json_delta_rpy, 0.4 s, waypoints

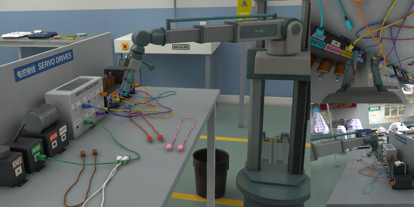R 579 -667 107, 25 -28 -93, 75 66 0, 26. Base. Camera 2114 -59 537, -91 -28 -30, -28 96 -4

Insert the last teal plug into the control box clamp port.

{"arm": {"position": {"x": -60.7, "y": 7.3, "z": -45.5}, "rotation": {"roll": -0.1, "pitch": -0.1, "yaw": 12.0}}}
